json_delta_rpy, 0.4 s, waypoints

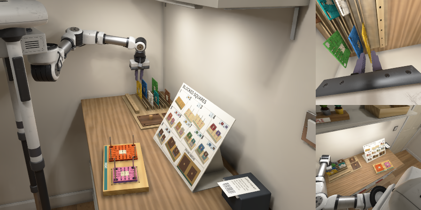R 806 174 147, 6 25 -97, -97 25 0, 18. Base. Camera -34 -1385 702, 49 78 -38, 85 -53 0

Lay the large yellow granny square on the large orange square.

{"arm": {"position": {"x": 1.1, "y": 3.2, "z": -21.4}, "rotation": {"roll": 0.2, "pitch": -0.1, "yaw": -0.1}}, "base": {"forward": 0.1, "left": 0.0, "turn_left": 0.0}}
